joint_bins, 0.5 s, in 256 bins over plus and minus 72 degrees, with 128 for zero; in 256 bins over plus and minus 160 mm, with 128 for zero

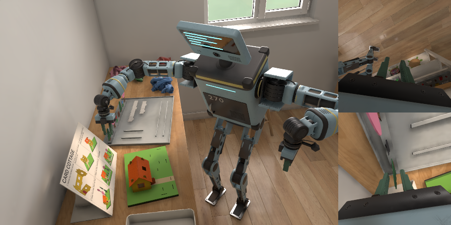R joints 125 71 -117 73 -74 64 -35, 527 -564 73, 17 12 -98, -54 84 1, 31. L joints 125 93 -97 132 -89 92 -51, 331 417 152, 0 0 -100, 100 0 0, 30. Torso joints 418. Base. Camera 1228 554 1036, -62 -54 -57, -60 79 -10

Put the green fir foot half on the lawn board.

128 128 128 128 128 128 128 0 128 128 128 128 128 128 128 69 128 128 128 128
